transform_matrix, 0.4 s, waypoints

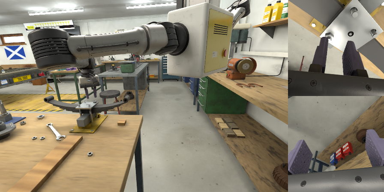R 275 -415 336, 0 0 -100, 0 -100 0, 94. L 395 404 160, 0 0 -100, 34 94 0, 28. Base. Camera -347 710 383, 70 -65 -30, -69 -72 -4
right matrix: 1.000 0.000 0.000 0.275 0.000 -1.000 0.000 -0.415 0.000 0.000 -1.000 0.336; gripper: 0.094
left matrix: -0.940 0.340 -0.001 0.395 0.340 0.940 0.004 0.404 0.002 0.004 -1.000 0.160; gripper: 0.028
base: 0.000 0.000 0.000

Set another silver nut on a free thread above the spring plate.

right matrix: 1.000 -0.001 0.000 0.275 -0.001 -1.000 0.000 -0.415 0.000 0.000 -1.000 0.336
left matrix: -0.999 -0.045 -0.002 0.400 -0.045 0.999 0.003 0.446 0.002 0.004 -1.000 0.165
